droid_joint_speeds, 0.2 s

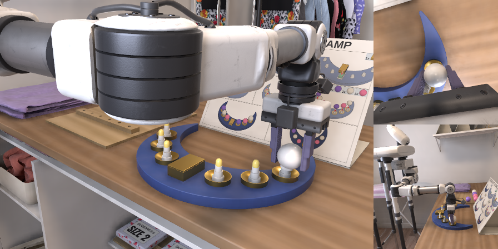R joints 90 88 -90 97 -93 90 6, 637 -353 60, 1 -2 -100, 2 -100 2, 48. Torso joints 615. Base. Camera 72 -578 337, 71 62 -34, 66 -75 1

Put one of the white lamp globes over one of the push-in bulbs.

[0.02, 0.05, 0.06, 0.04, 0.06, 0.04, 0.02, 0.65, -0.001, 0.000, 0.000, 0.00]
